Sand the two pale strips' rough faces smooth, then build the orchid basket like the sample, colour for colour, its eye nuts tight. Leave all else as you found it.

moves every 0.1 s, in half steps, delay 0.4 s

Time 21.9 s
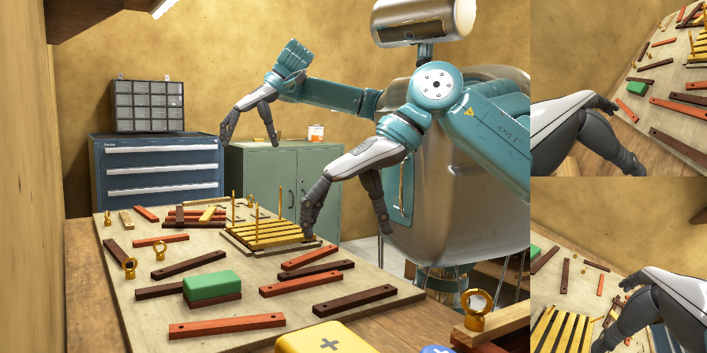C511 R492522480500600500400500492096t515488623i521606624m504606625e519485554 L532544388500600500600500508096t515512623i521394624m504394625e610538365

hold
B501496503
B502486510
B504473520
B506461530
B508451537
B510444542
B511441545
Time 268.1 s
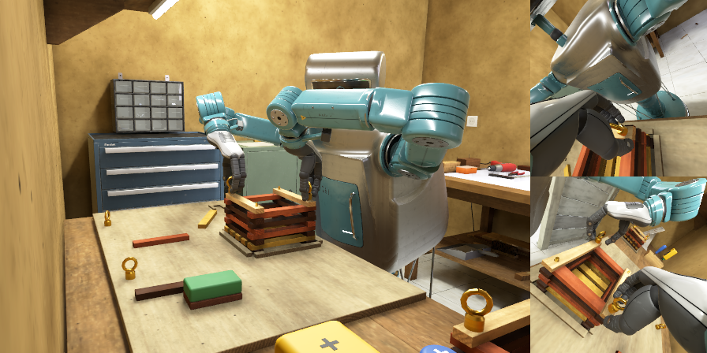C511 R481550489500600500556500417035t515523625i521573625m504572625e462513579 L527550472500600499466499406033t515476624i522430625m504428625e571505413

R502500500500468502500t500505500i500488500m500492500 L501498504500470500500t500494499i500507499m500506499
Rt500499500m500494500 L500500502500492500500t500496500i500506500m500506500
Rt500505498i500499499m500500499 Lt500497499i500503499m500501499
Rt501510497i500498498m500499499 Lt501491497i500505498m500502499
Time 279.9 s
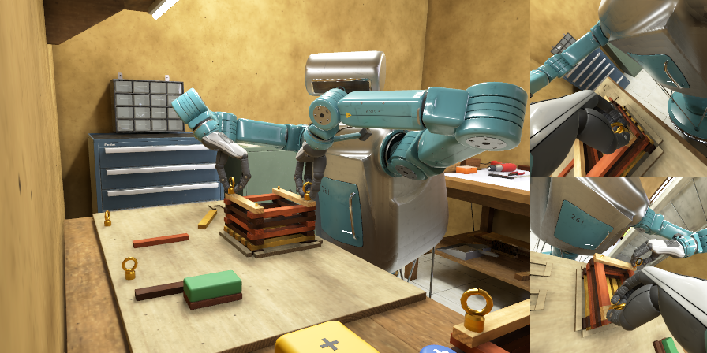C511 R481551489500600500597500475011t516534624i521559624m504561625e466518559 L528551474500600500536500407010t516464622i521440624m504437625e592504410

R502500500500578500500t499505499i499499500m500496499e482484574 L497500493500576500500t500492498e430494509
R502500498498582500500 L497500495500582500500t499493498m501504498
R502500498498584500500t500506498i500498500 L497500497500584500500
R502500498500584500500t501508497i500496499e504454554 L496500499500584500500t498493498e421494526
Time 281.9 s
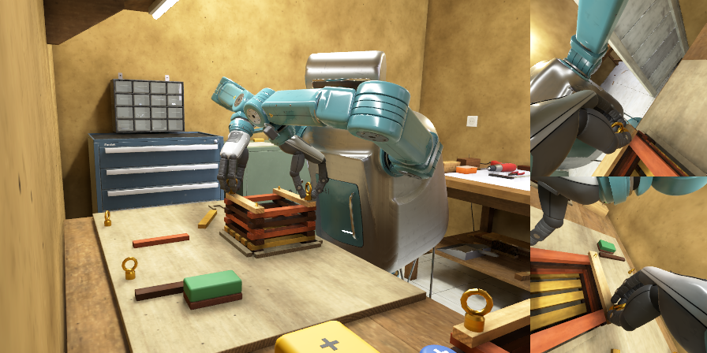C511 R483550488500600501466501406014t514533623i521561624m504564625e470492579 L526550473500600500404500473013t517466623i521439625m504436625e551503423

R496500501500400500500 L506500501500404500500t499504500e590500471
R498502500500400500500t500498500 L506502501500402500500i500501500
R498502498500402502500t500502500i500498500m500499500 L503502503502402500500t499497500i500500501m500501500
R500502498500412502500t500508500i500492500m500493500 L505500507502412500500t499491500i500505500m500507500e580502491
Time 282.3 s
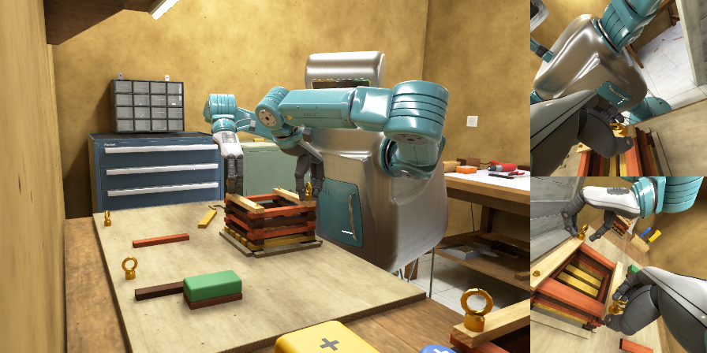C511 R481550489500600501531500405031t515524624i522569625m504571625e463507582 L526550472500600500442500418032t516475624i521428625m504429625e564504416

R502500498500426500500t500511500i500488500m500489500 L505498507502428500500t500488500i500511500m500512500
R500500500500454500500t500511500i500494500m500488500 L501498506500456500500t500490500i500512500m500512500
Rt500503500i499494499m500495500 Lt500497500i500510500m500505500
Rt500499500i499498500m501500500 Lt500502500m501500500
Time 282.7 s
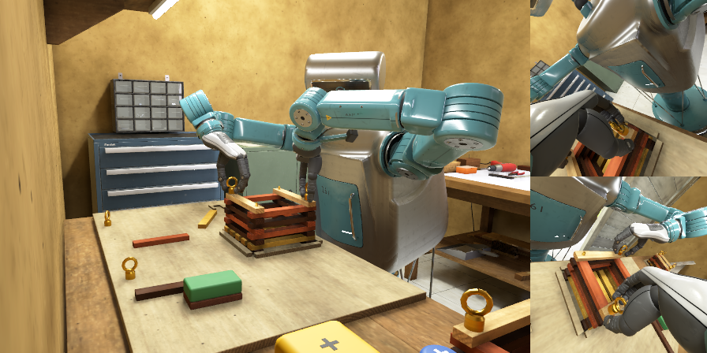C511 R481551488500600500586500449031t515524624i522569626m504571625e463518568 L527551473500600500509500400032t515475624i521428625m504429625e583505410

Rt500504498i500496499m501500499 L500500500500500500500t500495498i500501499m501502499
Rt501510497i500493498m500498499 Lt501489497i499502498m500503499
Lt501490497
Rt500507498i499496498 Lt501490497i500504498m500504498
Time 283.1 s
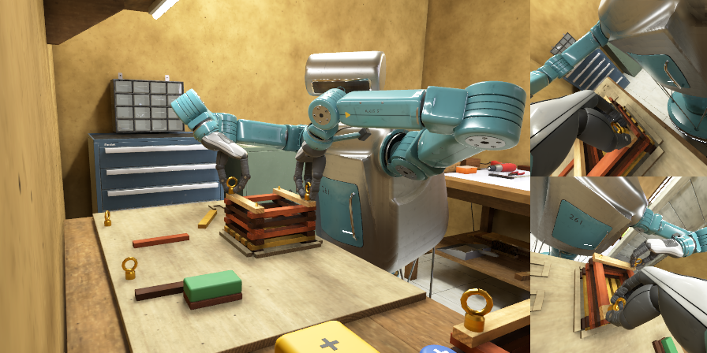C511 R481551488501600500597499474013t515532625i521560625m504560625e466519558 L528551474500600500535500406013t515468625i521440626m504439626e592504410

R500500500500508500500t500509497i499495498 L500500500500508500500t500491497
R500500500500528500500t500510497i499494498m500498499 L500500498500528500500
R500500500500550502500t500509497e483490549 L499498496500550500500
R498500500500568502500t500507498i500495499 L499500496500568500500i499504499e443494506
R498498500500578500500t501508498i500495498 L499500496500578500500
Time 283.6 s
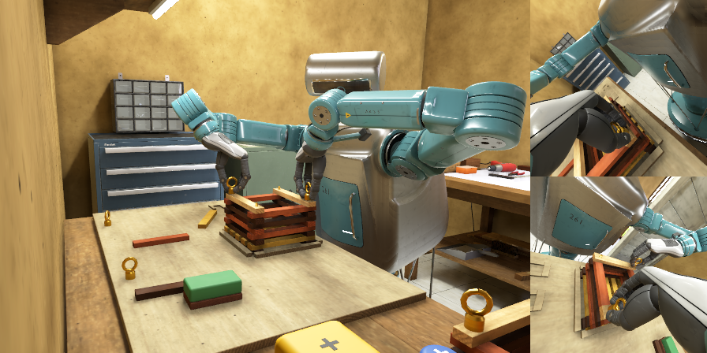C511 R481551488500600500597500474011t516533624i521558625m504560625e466519558 L528551474500600500536500407011t516465624i521440625m504440625e592504410

R500500500498582500500t501510497i500494497m501496498 L497500497498584500500t499494498
R500500498498584500500t502511497i499493497m501495498e496464563 L497500497498584500500m501505498e420494521
R500500498498584500500 L498500500500582500500
R500498500498584500500t502510497 L498498502500582500500t498494498e426492531
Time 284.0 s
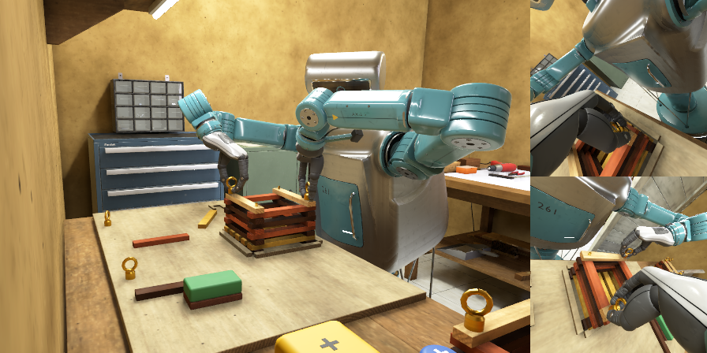C511 R481551489499600501583501445010t515534623i521557625m504560625e463517568 L528551473500600500504500400009t517464623i521440624m504439625e585504410

R500498500500584500500 L498498502500584500500t498492498m500505498
R500498500500584500500 L498498502498584500500t498491497i500504499
R500500498498582500500 L500500502498582502500t499489497i500505499m500506498e441494534
R501500496498578500500 L502500502500578502500t499488496
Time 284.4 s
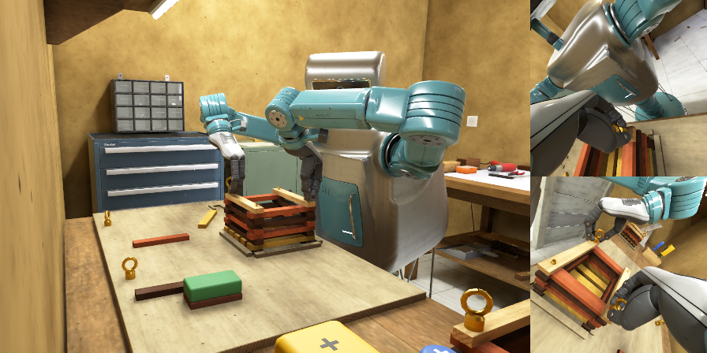C511 R482551488500600500537500407009t515535623i521556624m504561625e462510580 L527551473500600500446500416010t517465623i521441624m504439625e568504414

R501498496498570500500e528452467 L503498503500568500500
R498498498500552500500t501506498i500497499m500496498 L503498503500550500500t499493498i500502499m500503499
R498496500500526500500t500501500i500499500m500499500 L503496503498526500500t500499500i500500499m500501500
R500496502500500500500t500499500i500501500m500501500 L502496500498498502500t500501500i500499500m500499500
